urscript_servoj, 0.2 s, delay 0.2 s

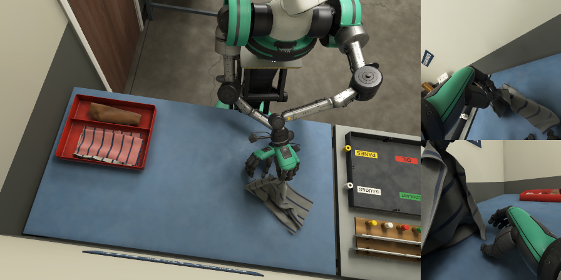R joints 35 2 -70 65 -43 -105 151, 528 -82 851, 77 -25 -58, 3 -90 43, 54, tips 15 12 124, 21 81 125, 4 81 125, -13 82 122, -28 83 109. L joints 98 6 -108 86 40 -86 107, 577 -38 1032, 33 11 -94, -89 -30 -35, 0, tips 18 -45 122, 22 -57 125, 4 -57 124, -13 -52 122, -28 -55 109. Torso joints 327. Base. Camera 824 -394 2083, -35 8 -93, 5 100 7
servoj([0.6068, 0.0372, -1.2147, 1.1335, -0.7451, -1.8270, 2.6416]) # right
rq_move(112) # right
set_thumb([0.015, 0.012, 0.124]) # right
set_index([0.021, 0.081, 0.125]) # right
set_middle([0.004, 0.081, 0.125]) # right
set_ring([-0.013, 0.082, 0.122]) # right
set_little([-0.028, 0.083, 0.109]) # right
servoj([1.7141, 0.1107, -1.8788, 1.4952, 0.6909, -1.5010, 1.8755]) # left
rq_move(255) # left
set_thumb([0.018, -0.045, 0.122]) # left
set_index([0.022, -0.057, 0.125]) # left
set_middle([0.004, -0.057, 0.124]) # left
set_ring([-0.013, -0.052, 0.122]) # left
set_little([-0.028, -0.055, 0.109]) # left
set_torso([0.327])
set_base([0.000, 0.000, 0.0000])

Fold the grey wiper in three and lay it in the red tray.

servoj([0.6762, -0.0787, -1.2080, 0.9204, -0.6913, -1.8372, 2.7221]) # right
rq_move(106) # right
set_index([0.021, 0.082, 0.125]) # right
set_little([-0.028, 0.084, 0.109]) # right
set_thumb([0.019, -0.066, 0.110]) # left
set_index([0.020, -0.043, 0.119]) # left
set_middle([0.004, -0.050, 0.121]) # left
set_little([-0.028, -0.056, 0.109]) # left
set_base([0.000, 0.000, 0.0004])
